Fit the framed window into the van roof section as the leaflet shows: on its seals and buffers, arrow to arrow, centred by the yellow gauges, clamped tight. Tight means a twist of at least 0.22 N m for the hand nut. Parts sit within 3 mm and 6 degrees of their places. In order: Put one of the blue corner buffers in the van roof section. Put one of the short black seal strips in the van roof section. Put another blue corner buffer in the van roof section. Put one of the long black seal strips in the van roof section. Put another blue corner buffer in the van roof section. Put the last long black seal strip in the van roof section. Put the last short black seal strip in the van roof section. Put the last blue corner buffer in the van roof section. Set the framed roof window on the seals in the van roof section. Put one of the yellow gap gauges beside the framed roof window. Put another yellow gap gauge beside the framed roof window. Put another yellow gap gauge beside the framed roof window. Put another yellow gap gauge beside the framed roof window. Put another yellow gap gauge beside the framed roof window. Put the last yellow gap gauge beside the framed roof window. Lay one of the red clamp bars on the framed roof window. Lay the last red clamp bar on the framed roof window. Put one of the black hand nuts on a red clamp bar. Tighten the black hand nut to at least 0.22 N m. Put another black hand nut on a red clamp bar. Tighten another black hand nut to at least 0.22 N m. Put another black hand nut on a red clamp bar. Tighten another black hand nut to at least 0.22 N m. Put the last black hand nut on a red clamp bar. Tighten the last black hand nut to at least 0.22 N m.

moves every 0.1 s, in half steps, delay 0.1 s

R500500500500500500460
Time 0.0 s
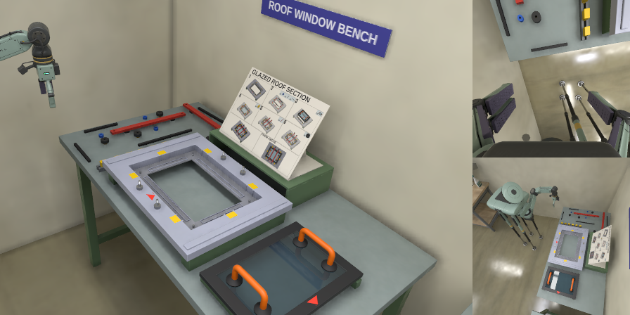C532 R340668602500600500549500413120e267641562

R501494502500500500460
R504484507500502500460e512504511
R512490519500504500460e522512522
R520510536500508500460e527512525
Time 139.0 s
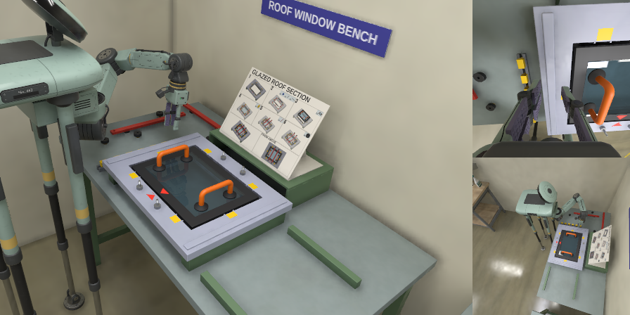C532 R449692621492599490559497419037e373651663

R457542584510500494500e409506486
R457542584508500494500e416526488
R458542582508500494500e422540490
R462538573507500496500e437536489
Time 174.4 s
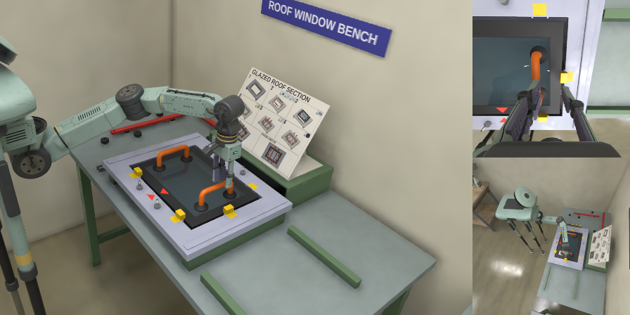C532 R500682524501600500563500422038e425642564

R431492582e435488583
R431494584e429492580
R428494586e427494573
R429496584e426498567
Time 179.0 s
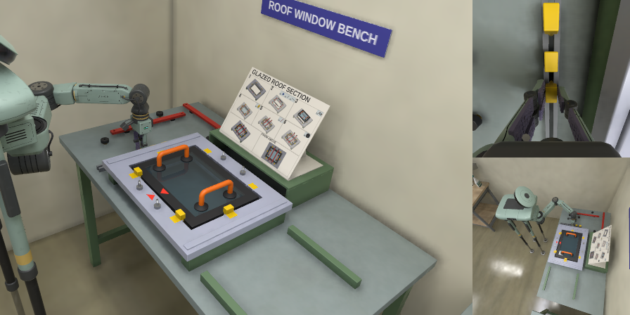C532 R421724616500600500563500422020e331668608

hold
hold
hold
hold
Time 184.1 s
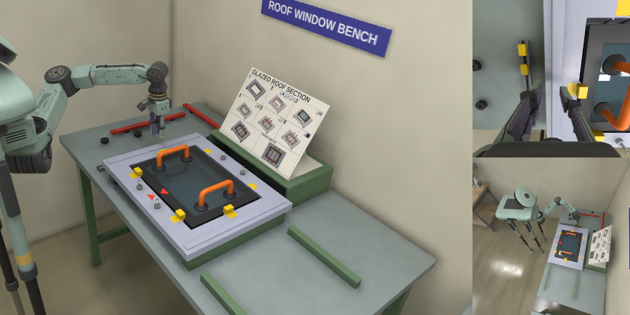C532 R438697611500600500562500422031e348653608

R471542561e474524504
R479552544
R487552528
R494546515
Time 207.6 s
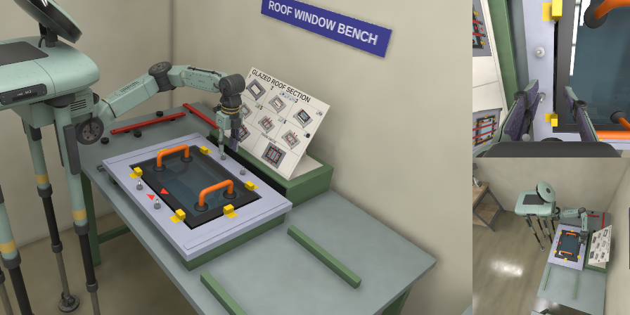C532 R505689581501600500422501437045e435649639

R453492594e433506556
R452492598e430508553
R454492596e432506545
R458494599e429504540
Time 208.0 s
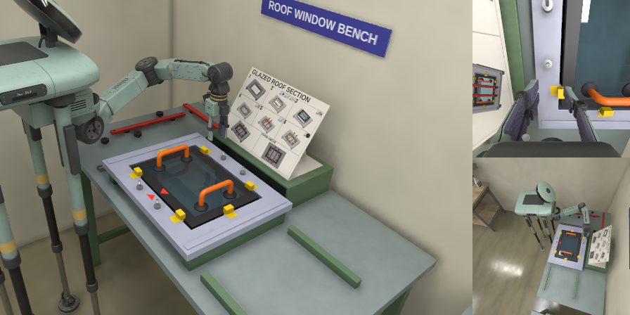C532 R493687604501600500422500437045e419650651

R462496598e423484531
R465496596e426482525
R466496601e435498523
R468502601e443514523
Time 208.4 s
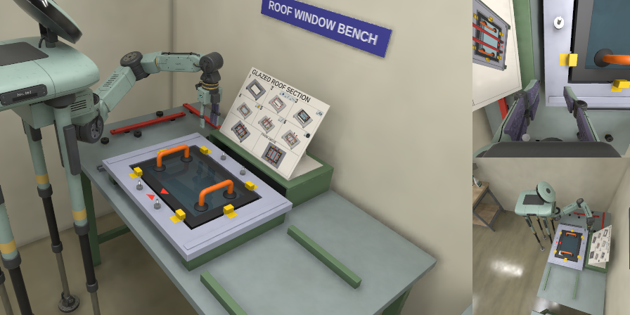C532 R485686626500600500422500437045e403649657

R471510602e448518520
R474516599e453512516
R476520599e453492507
R478522602e458490504
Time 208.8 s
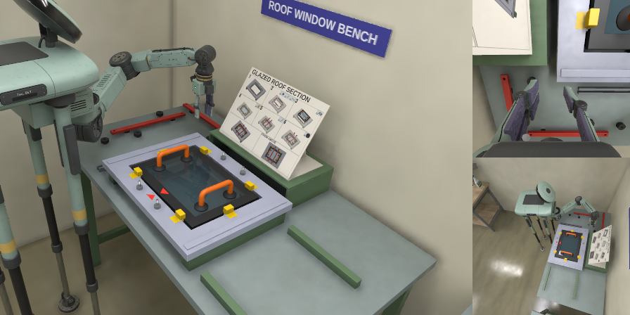C532 R479689648500600499422499437045e392651660

R480520602e470506507
R484522601e480516507
R486524603
R488522600
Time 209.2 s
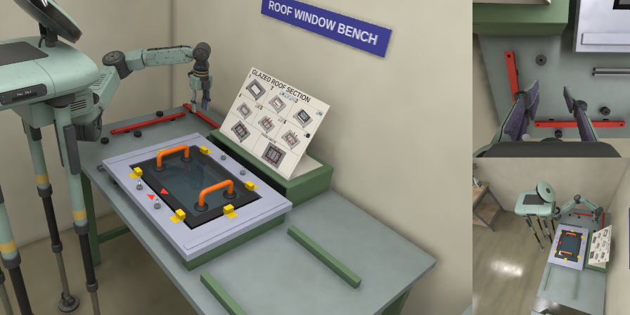C532 R475694671500600499422499437045e387654662

R490522601
R494524603e512512501
R496526604
R498524602
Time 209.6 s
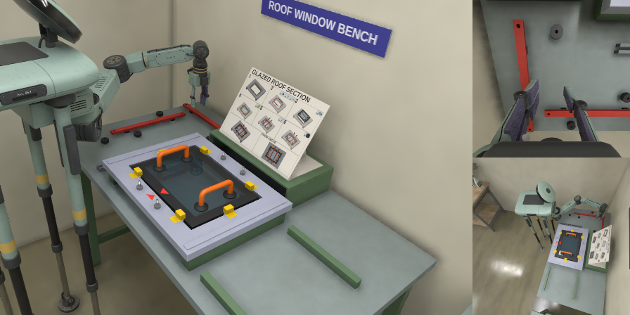C532 R472699693500600499422499437045e390657662

R501524597
R503524589
R504522577
R505526557
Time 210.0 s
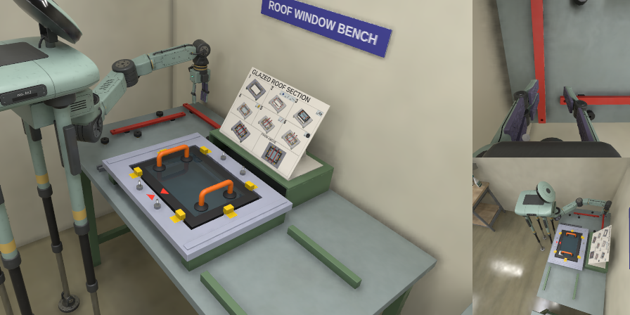C532 R472704713500600499422499437045e401661661

R505530538
R505528522
R504520509
hold
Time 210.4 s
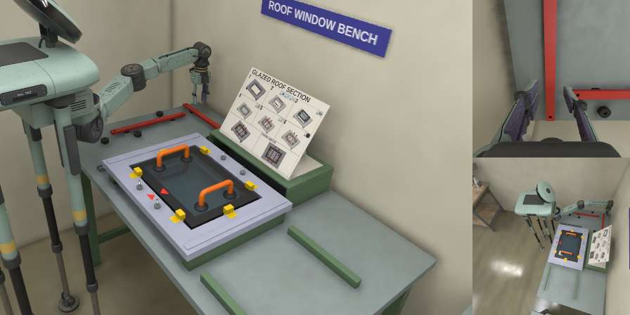C532 R473710719500600499422499437045e406664660

hold
R502500500
hold
hold
hold
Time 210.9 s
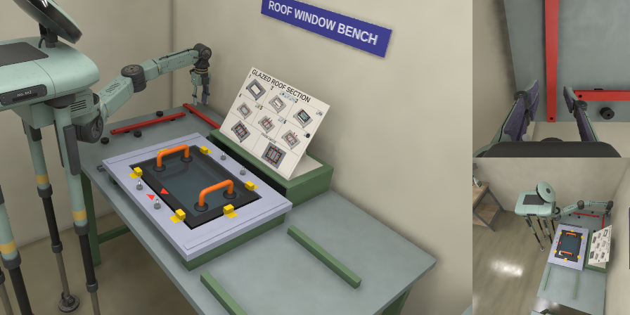C532 R473710719500600500422500437045e406664660

hold
hold
R500500498
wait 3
R509508488e494496501
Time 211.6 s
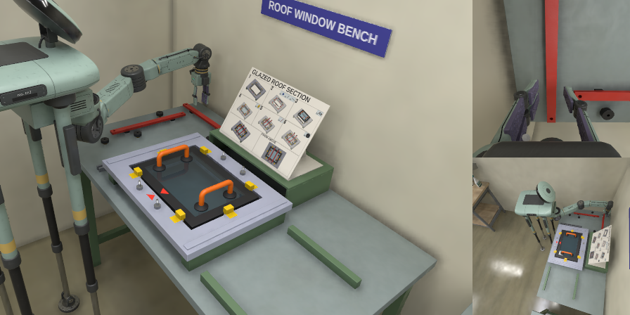C532 R473710719500600500422500437045e405664660

R518516476
R527526463
R533536456
R530542460
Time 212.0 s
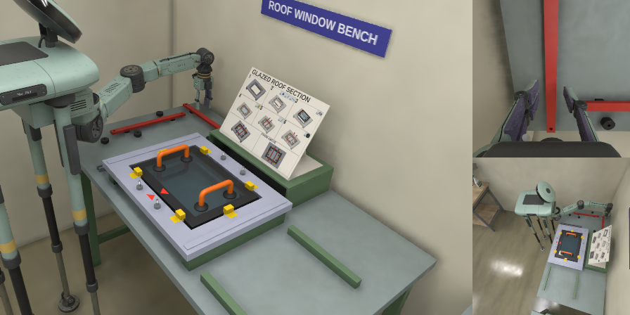C532 R478716711500600500422500437045e404666661

R524546469
R515542481
R509534490
R503522497
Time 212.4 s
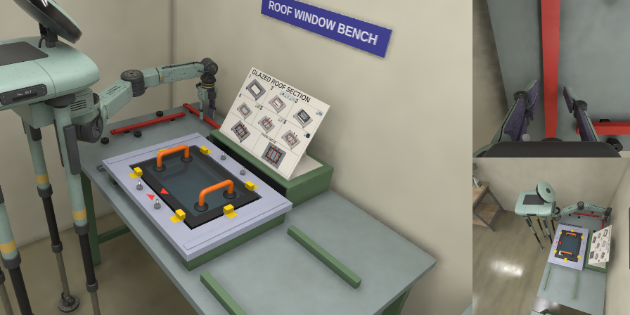C532 R482726706500600500422500437046e404671661

R500514500
hold
hold
R500500500500500500469
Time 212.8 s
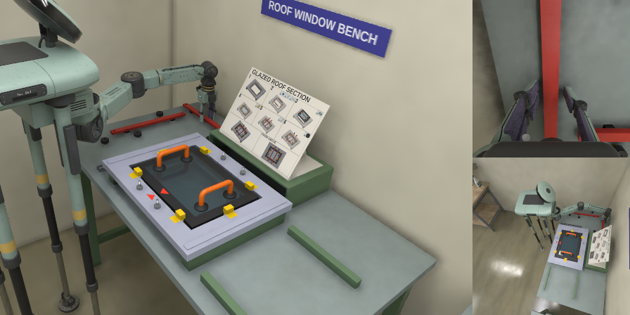C532 R482727707500600500422500437046e404672662

hold
hold
hold
hold
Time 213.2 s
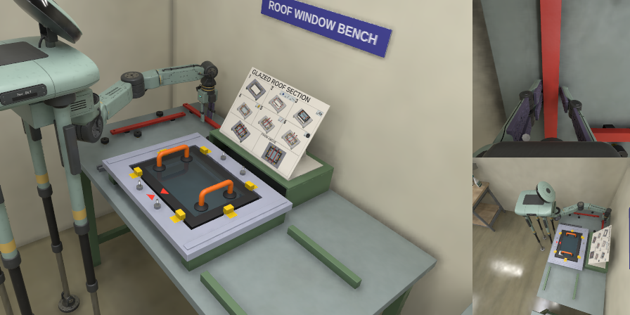C532 R482727707500600500422500437026e404672662

hold
hold
hold
hold
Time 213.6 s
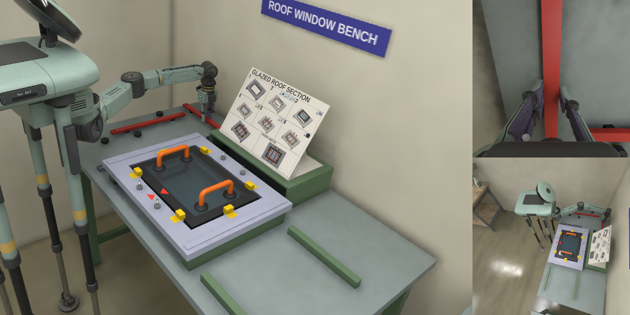C532 R482727707500600500422500437026e404672662

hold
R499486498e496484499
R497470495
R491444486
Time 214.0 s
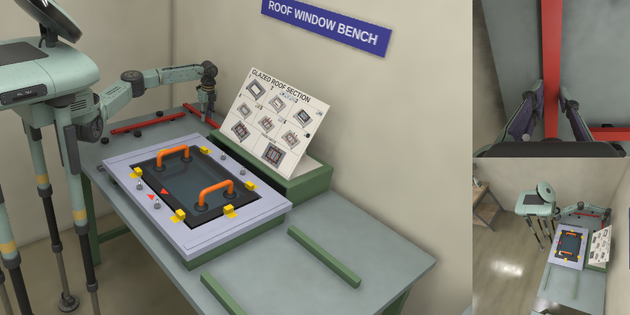C532 R482724706500600500422500437026e404670662

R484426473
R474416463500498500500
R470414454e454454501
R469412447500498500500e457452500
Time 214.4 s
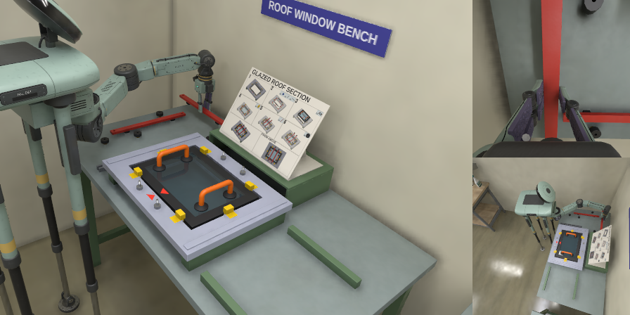C532 R476705697500600501423501436027e395662662

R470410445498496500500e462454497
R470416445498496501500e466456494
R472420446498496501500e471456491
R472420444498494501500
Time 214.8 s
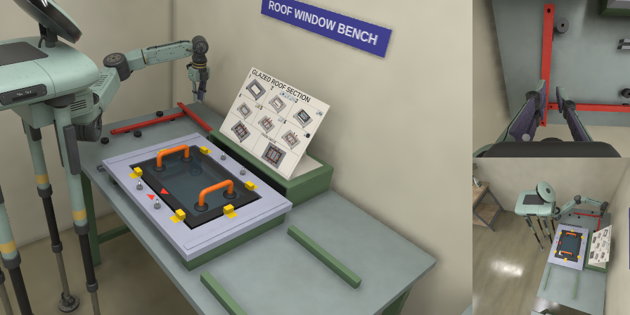C532 R471689686501600501425501434014e387651661

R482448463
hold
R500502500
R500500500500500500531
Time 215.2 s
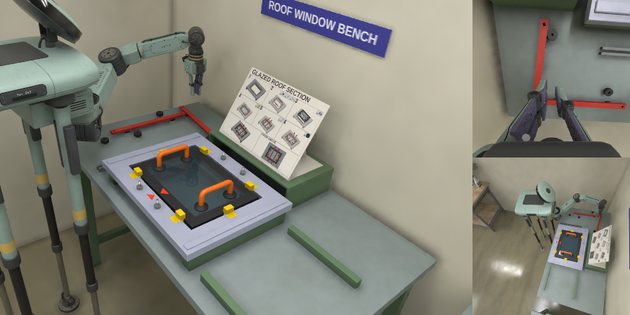C532 R468682682500600500426500433014e385648660

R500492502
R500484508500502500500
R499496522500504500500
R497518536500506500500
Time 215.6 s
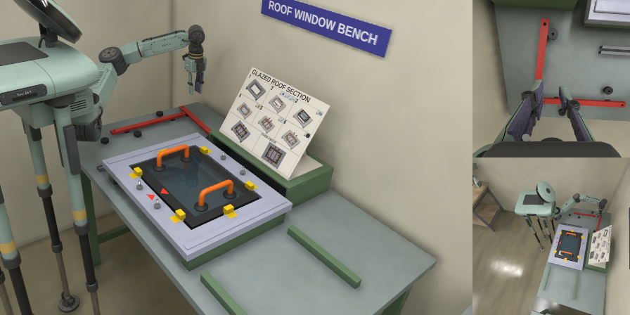C532 R468681685500600501425501434042e386648660

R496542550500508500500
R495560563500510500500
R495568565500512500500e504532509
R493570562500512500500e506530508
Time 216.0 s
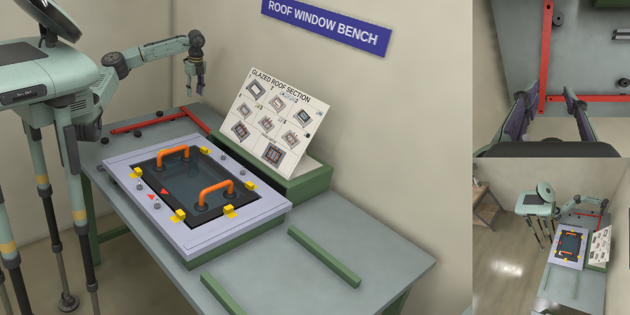C532 R467692697500600500420500440045e387655662

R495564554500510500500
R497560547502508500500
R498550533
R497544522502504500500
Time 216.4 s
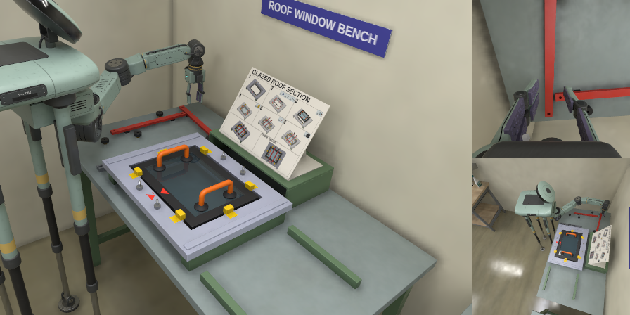C532 R466706707500600500417499444045e389662663

R499534512
R501524506
R500512502500500498500
hold
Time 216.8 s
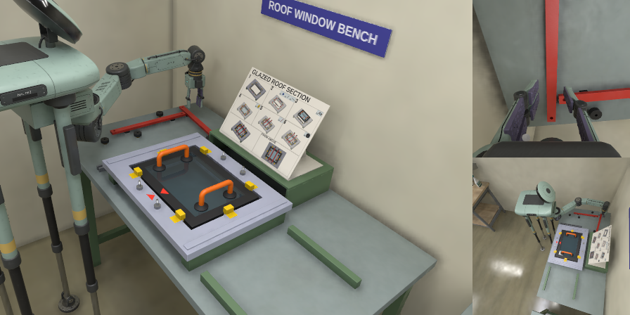C532 R466711708500600500416500445045e389665664

hold
hold
R507508487
R517516473e498500500
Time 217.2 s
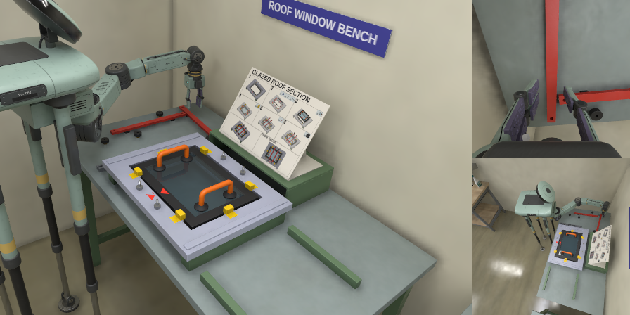C532 R467712706500600500416500445045e388665664

R524526460
R528534453
R527542457
R523548464
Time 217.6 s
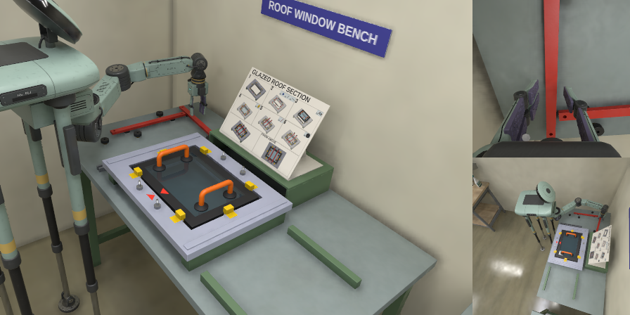C532 R472719698500600500416500445045e389668664

R513542479
R507534489
R501522496
R500512500e502498500
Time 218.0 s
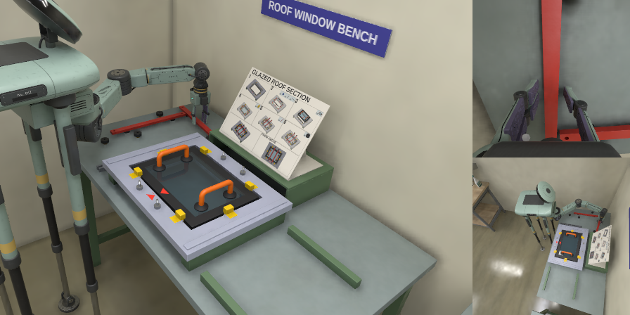C532 R474726695500600500416500445045e389672665

hold
R500500500
hold
R500500500500500500469
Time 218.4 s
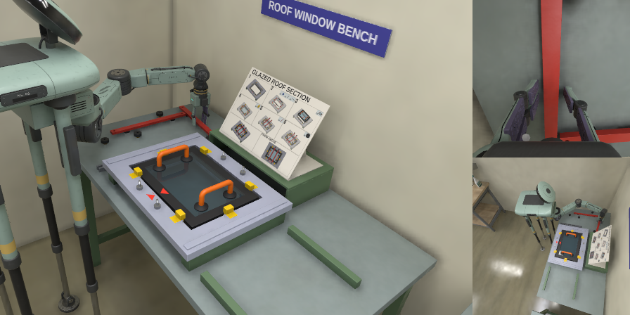C532 R474727695500600500416500445045e389672665

hold
hold
hold
hold
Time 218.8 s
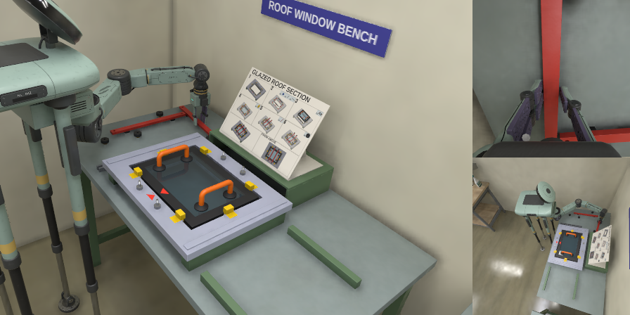C532 R474727695500600500416500445026e389672665

hold
hold
hold
hold
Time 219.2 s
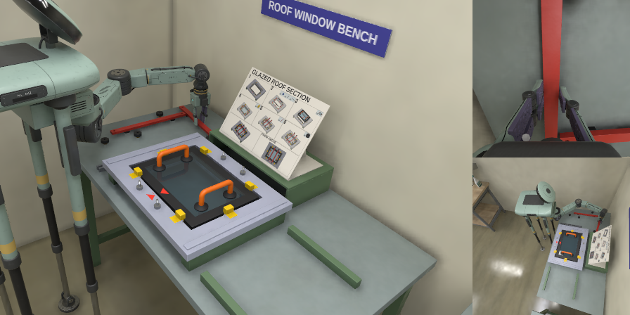C532 R474727695500600500416500445026e389672665

hold
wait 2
R498486500
R498468500
R497440495500498500500
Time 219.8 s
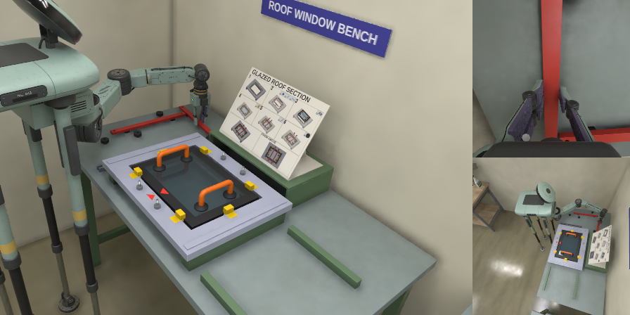C532 R474724695500600500416500445026e389670665

R495416488
R489404479500494500500e491452496
R481400469500490500500e483444494
R477402459500488500500e477448492
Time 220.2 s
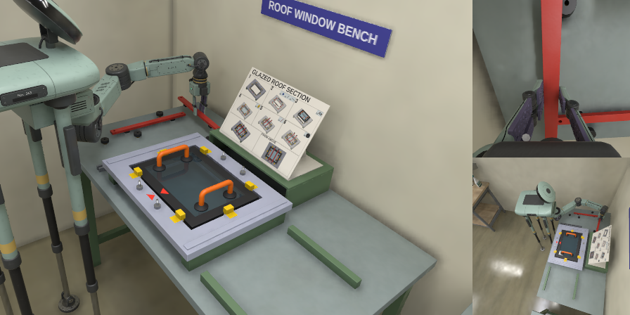C532 R472707692500600500418500442026e387660664

R472408452498488501500e476452490
R469418441498484501500e469456491
R463428430500480500500e461460491
R462436419500476500500e460460488
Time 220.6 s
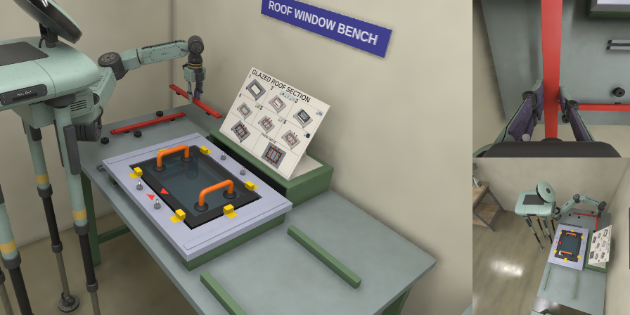C532 R466688680500600500426500433026e379651661

R461444413498476501500e462464487
R463462407498474501500e462468487
R464478401498472501500e462474489
R469490398498470501500e468476488
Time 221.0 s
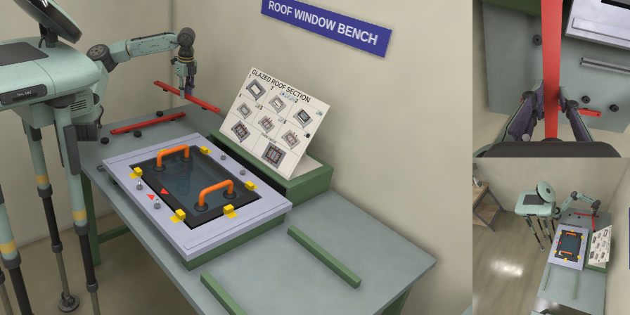C532 R458678661500600501440501420026e370644659

R472494393498468501500e475474486
R479496392498470501500e485470484
R484496393498470500500e495472486
R489496390498468500500e515490497
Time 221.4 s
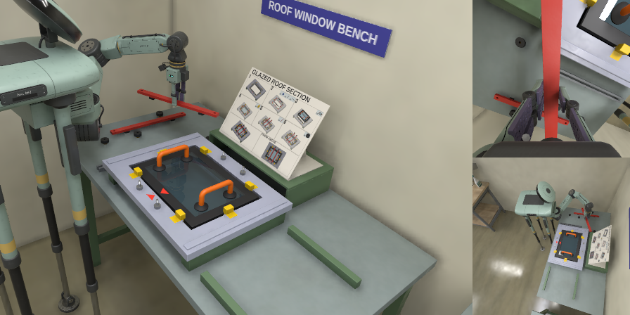C532 R452677637500600501461501408026e367637655

R497498392498468500500e529492499
R504500388498468501500e549492500
R508500389498468501500e563498503
R514500390498468500500e583510505
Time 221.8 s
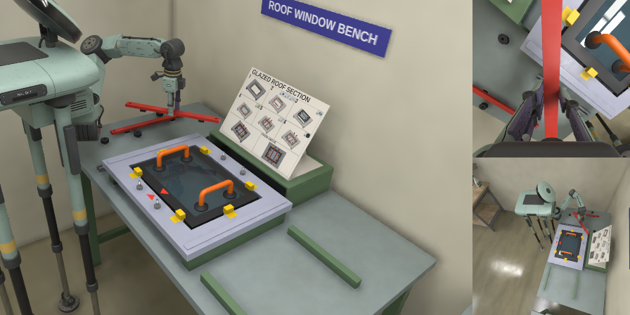C532 R452677614499600501485501401026e376635655

R520500392498468500500e593506498
R528502393498468500500e601504489
R532502392498468500500e612506479
R539502398498470500500e612506471
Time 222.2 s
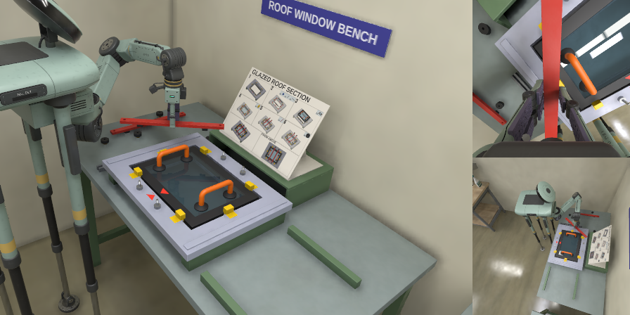C532 R458678588499600501513501401026e398636652

R543504399496470499500e620516463
R547506400498470500500e612510453
R552510403498472500500e604506443
R555516406499472498500e593506438
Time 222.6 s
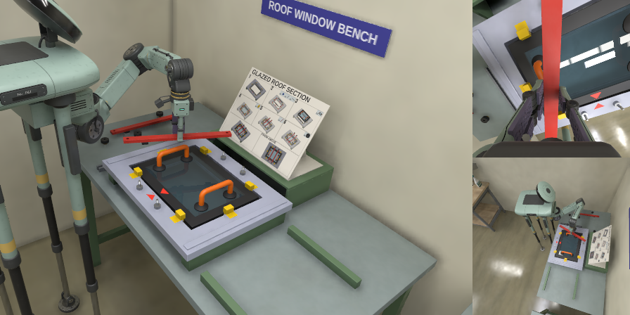C532 R468680566499600501536501407026e423637642

R558522411499472498500e590518435
R562524412499474498500e589524431
R563526416498476500500
R557528427498478500500
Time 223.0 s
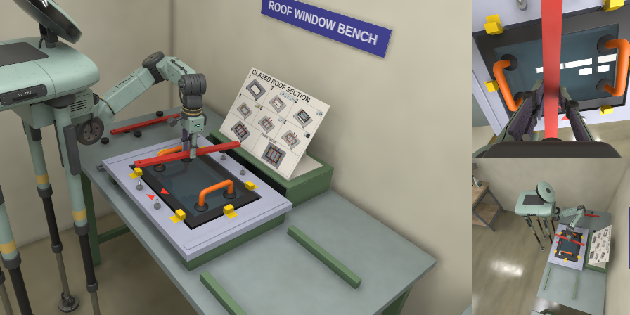C532 R480684550499600500552501415026e442640627

R549532440499480498500
R536538463499488498500
R519542482500494498500
R508534494
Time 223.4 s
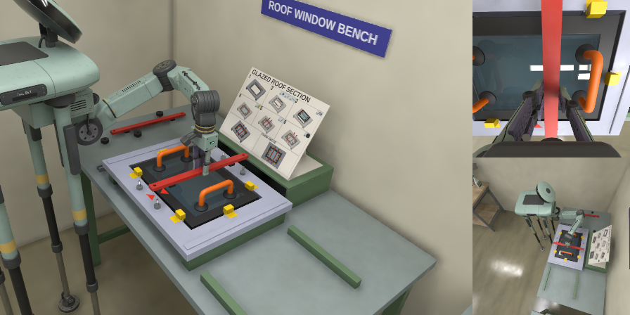C532 R489692539499600500563501422026e449643619

R502524499498500500500e501506502
R500512500
hold
hold
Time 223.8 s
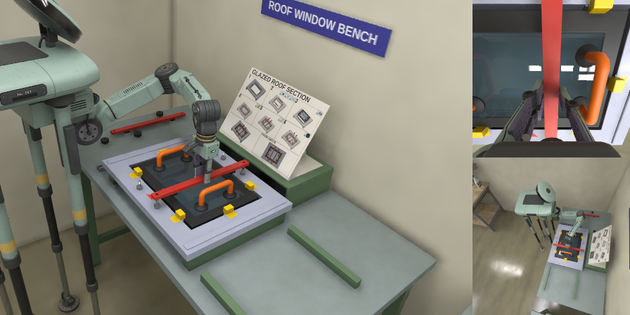C532 R489697538500600500563500422026e449644619

hold
hold
hold
R501498502
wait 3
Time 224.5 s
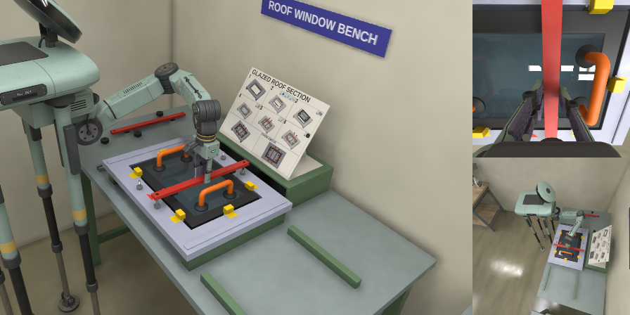C532 R489697539500600500563500422026e449644619

hold
R500502500
R500506500
R500510500
R500510500
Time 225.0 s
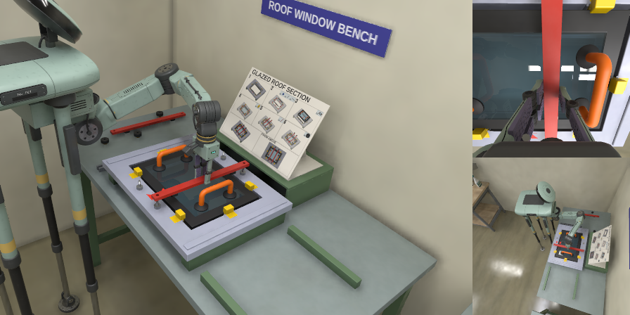C532 R489699539500600500563500422026e449645619

R500508500
R500510500
R500510500
R500510500
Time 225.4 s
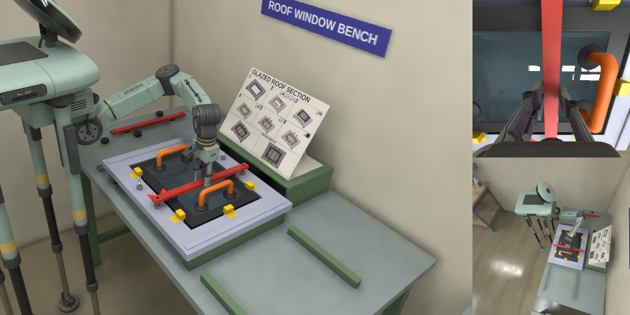C532 R489702539500600500563500422026e450646620

R500506500
R500502500
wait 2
R500500502
R496500501
